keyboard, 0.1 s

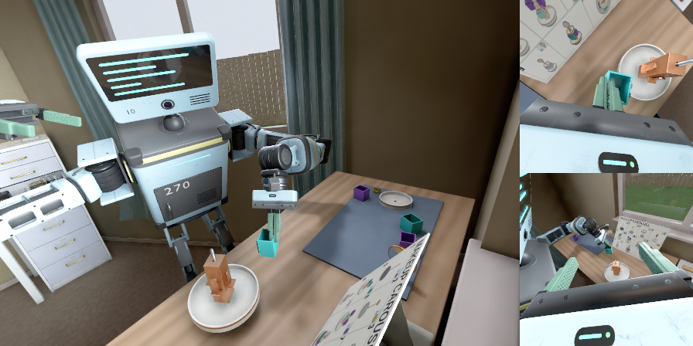R -429 43 469, 94 34 1, 3 -6 -100, 110. L -19 398 482, -14 85 -50, -96 0 28, 2. Base. Camera 589, -6 40 91, 99 14 0

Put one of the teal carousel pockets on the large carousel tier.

L> a18 r6 s13 q1
